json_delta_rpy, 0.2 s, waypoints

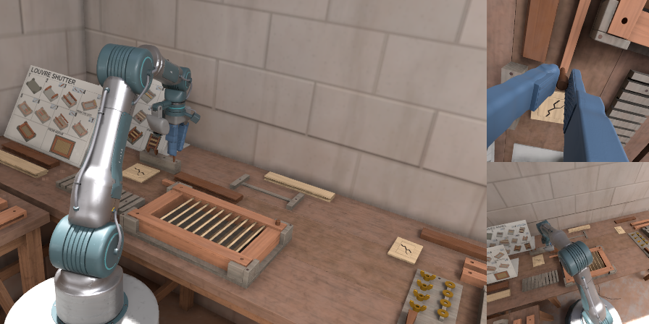R 597 -10 135, 0 0 -100, -94 34 0, 12. Base. Camera -753 -432 761, 90 12 -42, 18 -98 10

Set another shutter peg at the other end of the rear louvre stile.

{"arm": {"position": {"x": -50.6, "y": -30.3, "z": -0.1}, "rotation": {"roll": -0.2, "pitch": 0.5, "yaw": -0.1}, "grip": 0.08}, "base": {"forward": 0.1, "left": 0.1, "turn_left": 0.0}}
